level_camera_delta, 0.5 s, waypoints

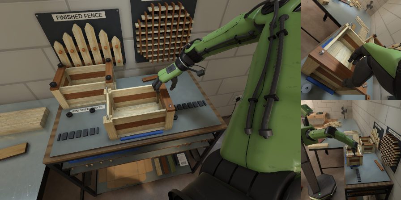R 69 471 511, -5 99 16, -97 -1 -23, 53, tips 15 13 125, 23 81 126, 6 81 126, -10 40 66. Base. Head -35 47. Camera 1521, 0 73 68, 100 0 0

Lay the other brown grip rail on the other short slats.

R522479534489528500501t500500500i500500500m500500500r500500500 B500500500
